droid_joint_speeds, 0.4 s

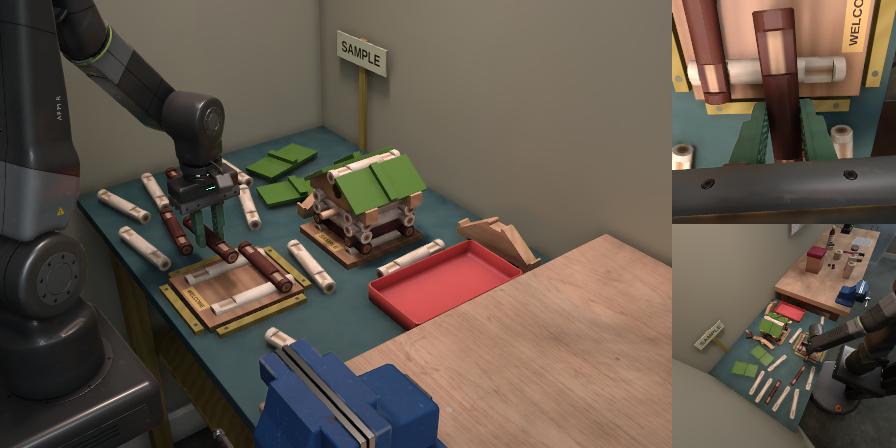R joints -25 22 117 1 40 114, 372 74 79, 0 1 -100, -100 0 0, 25. Torso joints 447. Base. Camera -93 -884 743, 52 67 -52, 79 -62 -1

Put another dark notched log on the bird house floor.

[0.39, -0.07, 0.30, 0.01, -0.23, -0.27, 1.00, 0.000, 0.000, 0.000, 0.000]
